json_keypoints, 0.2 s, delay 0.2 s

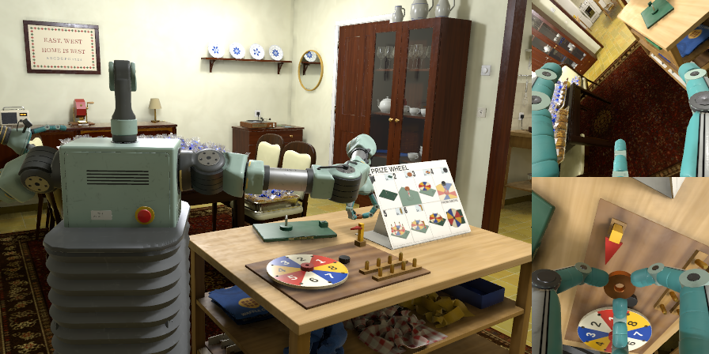R 259 -713 120, 0 0 -100, -95 -31 0, 30, tips 0 -24 131, 19 11 131, -20 11 131. L 437 310 317, 39 -85 -35, -92 -33 -21, 142, tips 0 82 147, 71 -41 147, -71 -41 147. Base. Camera -1226 -270 572, 97 -9 -20, -8 -100 2
{"right": {"points": [259.3, -712.0, 239.6, 282.8, -704.9, 119.5, 235.5, -720.3, 119.7], "thumb": [0.0, -23.5, 131.4], "index": [19.5, 10.6, 131.3], "middle": [-20.1, 11.0, 131.3]}, "left": {"points": [390.4, 412.0, 359.1, 362.5, 282.9, 299.7, 511.5, 336.7, 333.9], "thumb": [0.0, 82.0, 146.6], "index": [71.1, -41.0, 146.5], "middle": [-71.1, -41.0, 146.5]}, "base": [0.0, 0.0, 0.000]}

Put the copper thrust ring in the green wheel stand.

{"right": {"points": [335.6, -628.2, 240.4, 352.4, -622.6, 120.4, 319.0, -633.5, 120.3], "thumb": [0.0, -18.7, 128.7], "index": [11.1, 6.5, 126.6], "middle": [-11.5, 6.8, 126.6]}, "left": {"points": [390.2, 412.1, 359.2, 362.2, 283.0, 299.9, 511.2, 336.7, 334.0]}, "base": [-0.1, 0.0, 0.000]}
